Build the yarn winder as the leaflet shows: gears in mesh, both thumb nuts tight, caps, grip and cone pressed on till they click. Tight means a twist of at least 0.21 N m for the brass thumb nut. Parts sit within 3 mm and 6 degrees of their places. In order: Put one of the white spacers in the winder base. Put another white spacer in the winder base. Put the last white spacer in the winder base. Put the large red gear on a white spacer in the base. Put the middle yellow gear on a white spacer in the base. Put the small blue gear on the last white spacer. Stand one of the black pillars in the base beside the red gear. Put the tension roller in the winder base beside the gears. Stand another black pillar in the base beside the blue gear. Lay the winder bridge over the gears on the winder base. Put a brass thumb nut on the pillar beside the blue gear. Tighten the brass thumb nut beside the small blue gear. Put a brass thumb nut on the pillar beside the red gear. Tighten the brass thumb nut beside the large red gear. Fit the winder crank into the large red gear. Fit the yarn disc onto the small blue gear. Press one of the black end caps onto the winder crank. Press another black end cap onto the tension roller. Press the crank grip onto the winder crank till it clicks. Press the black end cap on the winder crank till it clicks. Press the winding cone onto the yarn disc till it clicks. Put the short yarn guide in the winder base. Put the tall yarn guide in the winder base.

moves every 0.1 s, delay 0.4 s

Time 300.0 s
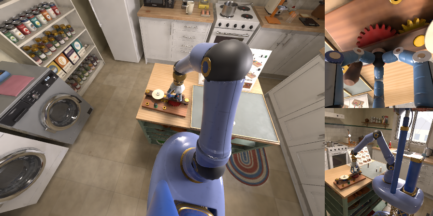C560 R524654362500600500458500591016t500484631i514507631m486508631e536538302

R500501500
R500498500
R500495500
R500495500
Ri478488481m522488481
hold
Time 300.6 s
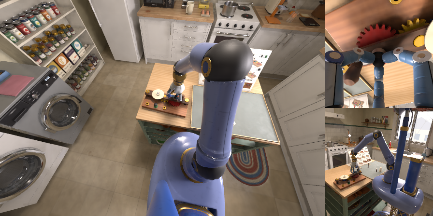C560 R524654362500600500458500591016t500484631i514507631m486508632e536538301

hold
hold
R500502500
R500504500
hold
Rt500512492i483490486m517490486
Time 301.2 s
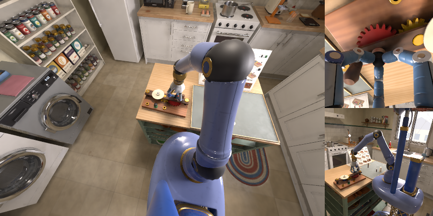C560 R525653362500600500458500591016t500484631i514507632m486508632e537537301

Rt500504497i493496496m507496496
Rt500499500i500500501m500500501
Rt500499500i501501500m499501500
Rt500498500i501501500m498501500
R500501500t500498500i501501499m498501499
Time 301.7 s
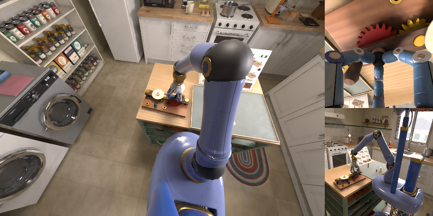C560 R525654362500600500458500591016t500484631i514507632m486508632e536538301

Rt500496500i503502500m497502500
Ri503502500
Rt500498500i503502500
Rm499501500
Rt500500501i501501500
hold
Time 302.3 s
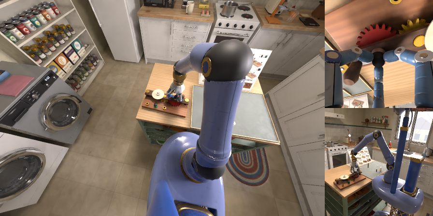C560 R524654362500600500458500591023t500480631i516509632m483509632e536538301

Rt500500501
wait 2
R500490500t500494500i505503500m495503500
R502480499t500492500i507504500m493504500
R510470494
R521467488
R535474480
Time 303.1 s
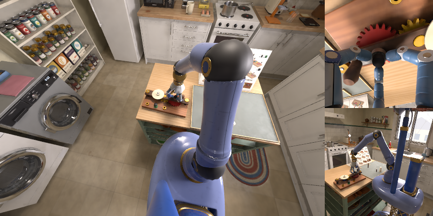C560 R524654362500600500458500591028t500478633i519511632m481511632e536538301

R548485474
R554495471
R556502470
R556506470
R556508470
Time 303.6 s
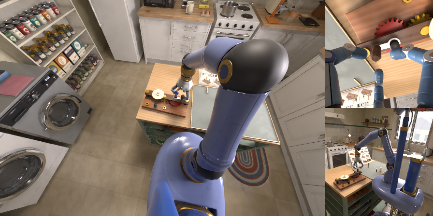C560 R535640356500600500458500591044t500470633i526515632m474515632e541532290

R556508469
R556508469500500500500
R555508469
R556508470
R555508470
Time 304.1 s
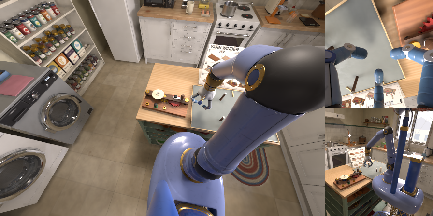C560 R561641342500600500458500591044t500470633i526515632m474515632e548528279

R555509470
R553510472
R548512475499499499500
R536513481
R522512488
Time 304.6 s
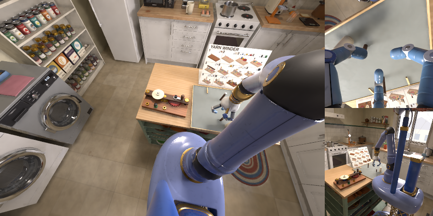C560 R593646325499600501458499591044t500470633i526515632m474515632e555528277

R510507494
hold
hold
hold
R500509501500500499500
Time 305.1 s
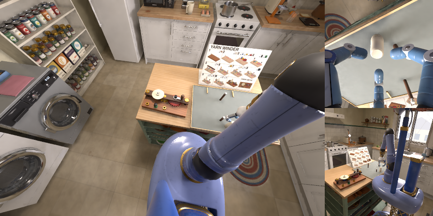C560 R611652315499600500457499590044t500470633i526515632m474515632e565531282

R500519501
R500528500
R500532500e514512520
R500528500
R500519500
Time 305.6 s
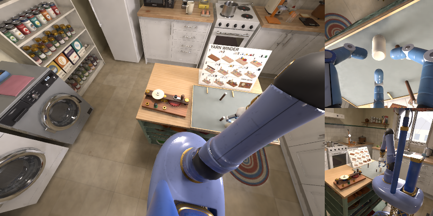C560 R612654315500600500457500590044t500470633i526515632m474515632e566532283

R499509500
hold
R500500500
hold
Rt500506500i496498500m504498500
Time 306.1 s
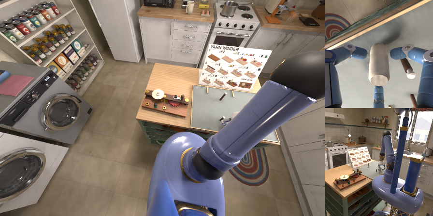C560 R612667315500600500457500590044t500470633i526515632m474515632e572537291

hold
Rt500506500i496498500m504498500
Rt500504500i496498500m504497500
Ri496498500m504497500
Rt500503500i496498500m504498500
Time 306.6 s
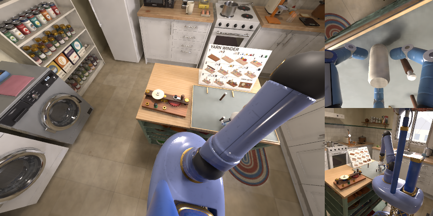C560 R612668315500600500457500590040t500473633i525514632m476514632e572537291

Rt500501498i496498498m504498498
Rt500508494i488493491m513493491
Rt500514490i480488484m520488484
Rt500516490i478487483m522488482
hold
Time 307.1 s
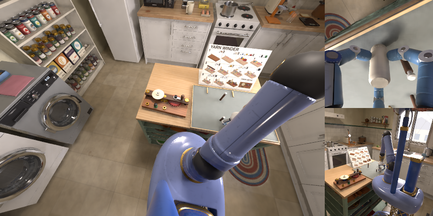C560 R612668315500600500457500590030t500478633i520512633m480511633e572537291

Rm522488483
hold
hold
R499490500
R498479501
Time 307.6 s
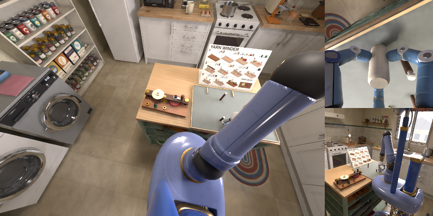C560 R612668315500600500457500590028t500478632i519511632m481511632e572537291

R491466504
R482457509500499500500
R468458515500497500500
R456464520500496500500
R448474524499496501500
R444481527499495501500
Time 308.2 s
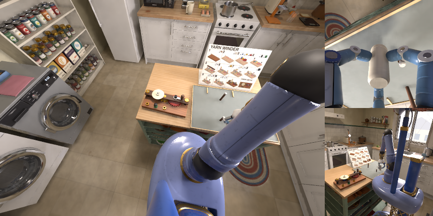C560 R609657316500600500457500590028t500478632i519511632m481510632e567534287

R443486527500495501500
R442488527500495501500
R442489527500495501500
R442489528500495501500
R442489528500495501500
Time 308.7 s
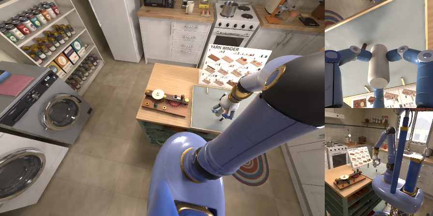C560 R585642327501600500451501587028t500478632i519511632m481510632e553527275

R441489527500495501500
R441489528500495501500
R442489528500495502500
R442489528500495502500
R442489527501495501500
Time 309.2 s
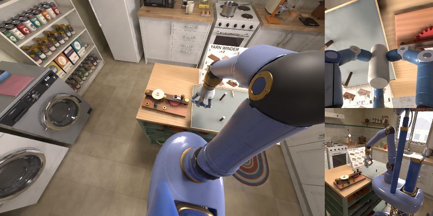C560 R556636341501600500443501582028t500478632i519511632m481510632e547527274

R442489527501495501500
R442490527500495501500
R442495527500495501500
R443502527501495501500
R451515523501495501500
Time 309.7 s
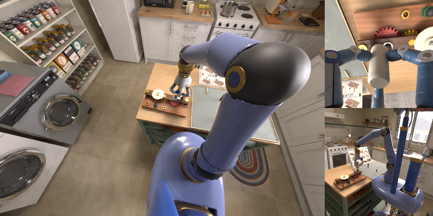C560 R526630355501600500437501577028t500478632i519511632m481510632e541529283

R461526518501496501500
R476528511
R489524505
R498514502
hold
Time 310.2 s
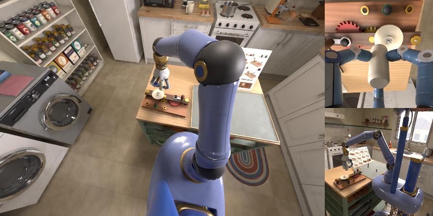C560 R500631367501600499431501572028t500478632i519511632m481510632e532537299

hold
hold
R501505500499500499500
R501511500
R500513500499500499500
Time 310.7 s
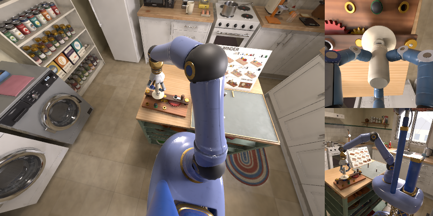C560 R493641370500600500429500571028t500478632i519511632m481510632e527542305

R500511500
R500508500
R500507500
R500505500t500516489i479486482m521487483
hold
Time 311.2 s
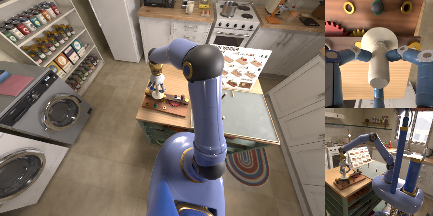C560 R493645370501600499429502571028t500478632i519511632m481510632e527543307

hold
hold
R500502500
R500505500
R500507500
R500509500e496503502
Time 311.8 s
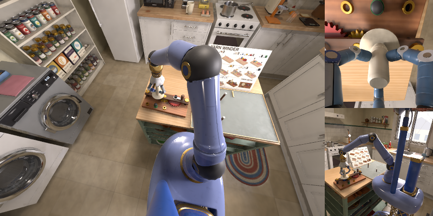C560 R493647370501600499429502571028t500478632i520511632m481510632e526545308

R500509500e496503502
Ri478488484m522488483e497503502
hold
hold
R501504500
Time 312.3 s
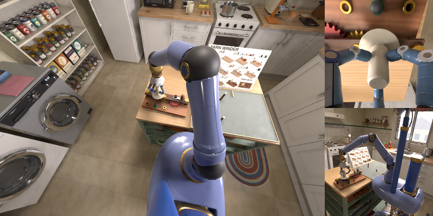C560 R493648370501600499429501571028t500478631i520511631m481510631e525545309

R501501500
R500498500
R500495500
hold
hold
hold
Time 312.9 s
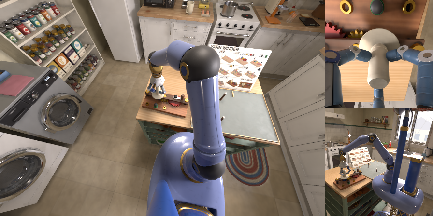C560 R493648370501600499429502571028t500478632i520511631m481510631e525545308

R501502500
R501503499
R500503500
R500501500t500513493i483490488m517491488
Rt500504498i493496497m507496497
Rt500499500i500500501m500500501
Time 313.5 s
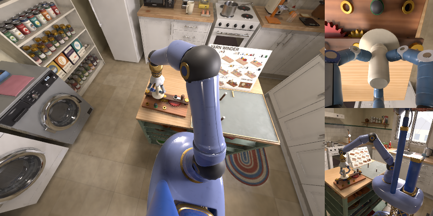C560 R493647370501600499429502571028t500478632i519511631m481510632e525544308

Rt500498500i501501500m499501500
Rt500498500i502501500m498501500
Rt500498499i502501499m498501499
Rt500495500i504503500m495503500
Ri504503500
Ri503502501
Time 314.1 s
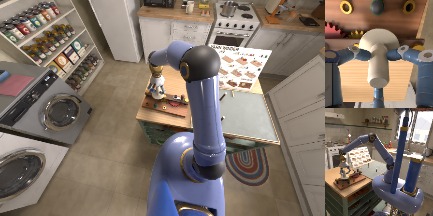C560 R493648370501600499429502571031t500476632i521511632m480511632e525545308

hold
hold
Rm500501500
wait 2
R500490500
R500478500t500503500i498499500m502499500
R500467499t500506500i496498500m507496500
R503463499i496498500m508495500
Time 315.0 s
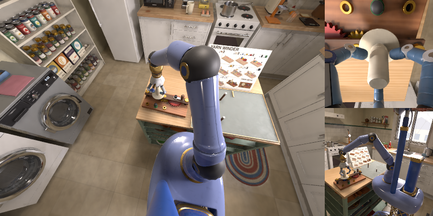C560 R493648370501600499429502571042t500471632i525514632m475514632e525545308

R513469495501503501500i496498500m504498500
R527480489501506501500t500503500i496498500m504498500
R543493482500509501500i496498500
R555502478499511500500t500503500i496498500
R560508476500512500500t500499500i499500500m501500500
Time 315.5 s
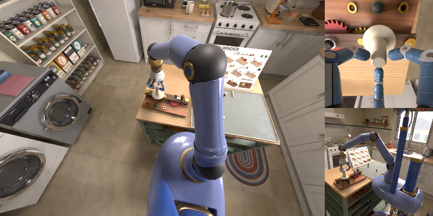C560 R494636370501600499429501571033t500476632i522513633m480511632e527541304

R561511475500512500500t500502499i496497498m504497498
R561512475499512499500t500501500i499499500m500500501
R561512475499513499500t500502500i497498499m502499499
R561512475499513499500t500505498i494497497m505497497
R561512475499513499500t500501501i501501501m498501501
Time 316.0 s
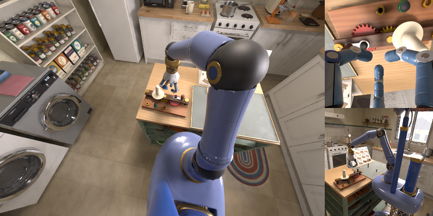C560 R513632362500600500440499580024t500479632i517510633m484510632e537532291

R561512476499512499500t500500501
R561513475500512499500i504502502m496502502
R561513475500513500500
R561513475499513500500
R562513476499512499500
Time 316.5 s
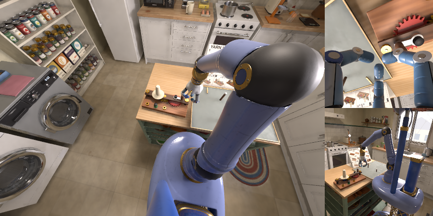C560 R548639348500600500462500592015t500483631i513507630m487507631e545529282

R561514476500512499500
R557517477500512499500
R551520480500511499500
R537521486499507498500
R521519492499504499500
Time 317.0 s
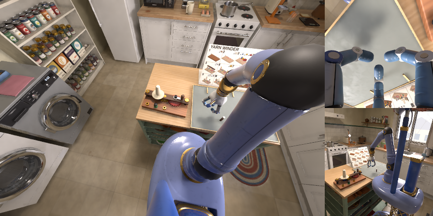C560 R580646335499600500484500599022t500481633i516509633m484509633e553529282

R509511497500502499500
hold
R500500500
R499500500
R500501500
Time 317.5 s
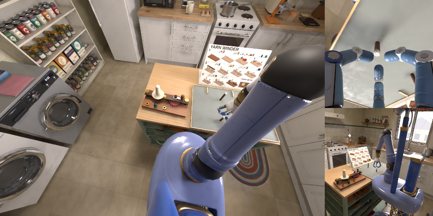C560 R602656327499600500499500600022t500481633i516509633m484509633e563533289

R500506500
R500512501
R500519501
R500522500
R500519500
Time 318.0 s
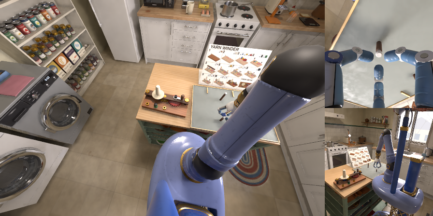C560 R603657326500600500500500600022t500481633i516509633m484509633e564534289

R500514500
R500507500
hold
hold
Rt500503500i498499500m503499500
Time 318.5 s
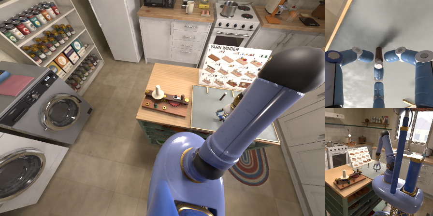C560 R603665327500600500500500600022t500481633i516509633m484509633e568537295

Rt500505500i496498500m504498500
Rt500505500m504498500
Rt500504500i496497500m504497500
Rt500504500i496497500m504497500
Rt500502500i498499500m502499500
Rt500505495i491495493m509495493
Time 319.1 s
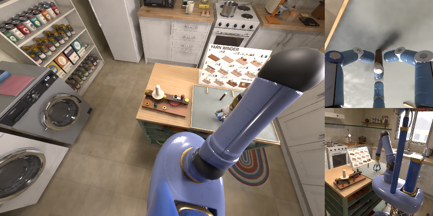C560 R603668327500600500500500600019t500483633i516509633m485509633e569538296

Rt500512490i483491485m517491485
Rt500516486i478487478m522487477
Rt500515488i479488480m521488480
hold
hold
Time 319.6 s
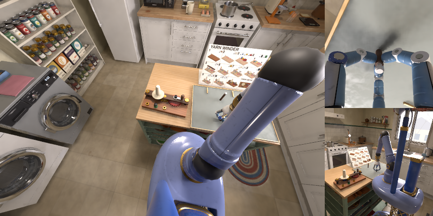C560 R603668327500600500500500600010t500488633i512507633m489506633e568538296

R498492500
R494483501
R480477504
R464476508
R451480511
R444485512
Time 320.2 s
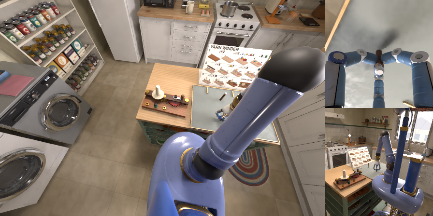C560 R603667327500600500500500600009t500488631i511506632m489506632e568538295

R441490513
R441493513
R440494513
R440494513
R440494513
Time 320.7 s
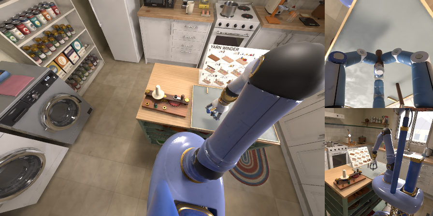C560 R584656331501600500500500600009t500488631i511506632m489506632e555531287

R440494513
R440494513
R440495513
R440496514e479504509
R440497513
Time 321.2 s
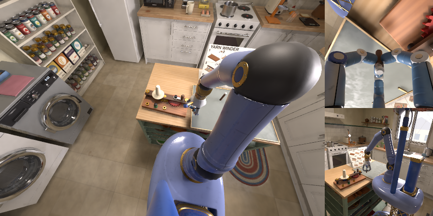C560 R550653338501600500500500600009t500488631i511506632m489506632e545529283

R443501512
R450505511
R464509509
R478512505
R491509502
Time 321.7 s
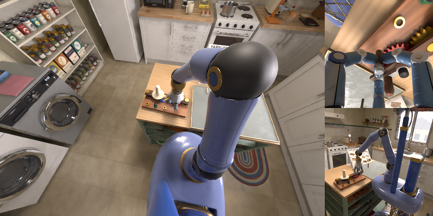C560 R521651343501600500500500600009t500488631i511506632m489506632e534531287

hold
hold
hold
R501505499501500500500
R501511499502500500500
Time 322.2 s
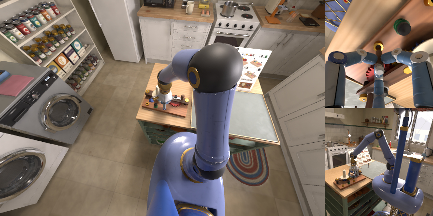C560 R505655347501600500500500600009t500488631i511506632m489506632e527535293

R501513499502500500500
R501511500
R501508500
R500507500
hold
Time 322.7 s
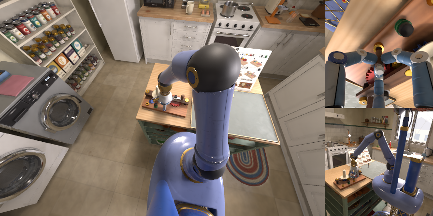C560 R505658347500600502500498600009t500488631i511506632m489506632e526535294

hold
hold
R500504500
R500507500
R500506500
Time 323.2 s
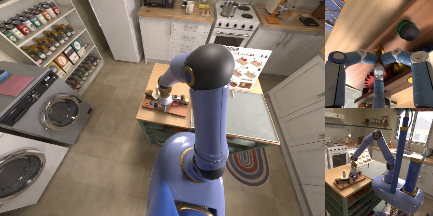C560 R505662346500600502500498600009t500488631i511506632m489506632e525537296

Rt500511492i483491486m517490485
Rt500504498i493496496m507496496
Rt500499500i500500501m500500501
Rt500498500i501501500m499501500
Rt500498500i502501500m498501500
